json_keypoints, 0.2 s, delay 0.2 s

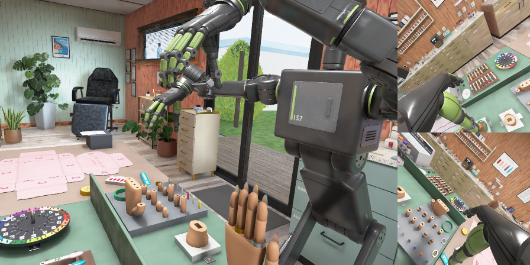R 467 -290 1049, 21 2 -98, 95 23 21, 96, tips 15 -12 123, 24 105 124, 6 106 125, -10 40 66, -21 39 60. L 587 53 1207, 0 0 -100, -100 0 0, 96, tips 15 12 123, 21 -106 124, 4 -106 125, -13 -107 122, -28 -104 102. Camera 858 461 1218, -57 -80 -21, -82 57 6
{"right": {"points": [441.0, -292.4, 1166.2, 411.6, -303.1, 1036.6, 521.7, -276.3, 1061.4], "thumb": [15.0, -12.3, 123.0], "index": [23.7, 105.4, 124.3], "middle": [6.1, 106.3, 125.3], "ring": [-10.1, 39.8, 66.1], "little": [-21.1, 39.4, 60.0]}, "left": {"points": [587.0, 52.8, 1327.1, 528.5, 52.8, 1207.3, 644.5, 53.0, 1206.9], "thumb": [15.1, 12.0, 123.1], "index": [21.1, -105.7, 124.2], "middle": [4.0, -106.2, 125.3], "ring": [-12.5, -106.9, 121.5], "little": [-28.1, -104.4, 102.2]}}

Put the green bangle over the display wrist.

{"right": {"points": [440.3, -292.2, 1162.6, 407.0, -300.9, 1033.8, 517.9, -275.0, 1055.6], "thumb": [14.9, -12.0, 123.1], "index": [23.1, 105.6, 124.3], "middle": [5.9, 106.3, 125.3], "ring": [-10.2, 39.9, 66.3], "little": [-21.2, 39.6, 60.2]}, "left": {"points": [587.0, 53.0, 1327.0, 528.7, 52.9, 1207.1, 644.7, 53.1, 1206.8]}}
